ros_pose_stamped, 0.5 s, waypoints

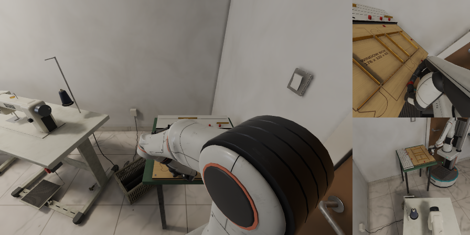R 390 -74 824, 0 -1 -100, -22 -98 0, 0, tips 27 53 153, 26 81 155, 9 64 88, -15 61 79, -32 59 72. Base. Head -23 36. Camera 21 122 1473, 75 -32 -59, -39 -92 0
pose: {position: {x: 0.3901, y: -0.0742, z: 0.8240}, orientation: {x: 0.994, y: -0.109, z: 0.002, w: 0.002}}
gripper: {position: 0.0000}
thumb: {thumb_x: 0.0266, thumb_y: 0.0528, thumb_z: 0.1532}
index: {index_x: 0.0258, index_y: 0.0809, index_z: 0.1553}
middle: {middle_x: 0.0089, middle_y: 0.0641, middle_z: 0.0885}
ring: {ring_x: -0.0148, ring_y: 0.0613, ring_z: 0.0788}
little: {little_x: -0.0315, little_y: 0.0594, little_z: 0.0718}
base: {forward: 0.0000, left: 0.0000, turn_left: 0.000}
head: {pan: -0.400, tilt: 0.627}

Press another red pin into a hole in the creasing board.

pose: {position: {x: 0.3868, y: -0.0738, z: 0.8076}, orientation: {x: 0.993, y: -0.114, z: 0.000, w: 0.001}}
thumb: {thumb_x: 0.0276, thumb_y: 0.0738, thumb_z: 0.1429}
index: {index_x: 0.0300, index_y: 0.0600, index_z: 0.1443}
middle: {middle_x: 0.0089, middle_y: 0.0640, middle_z: 0.0880}
ring: {ring_x: -0.0151, ring_y: 0.0615, ring_z: 0.0783}
little: {little_x: -0.0307, little_y: 0.0592, little_z: 0.0720}
base: {forward: -0.0001, left: 0.0000, turn_left: 0.000}
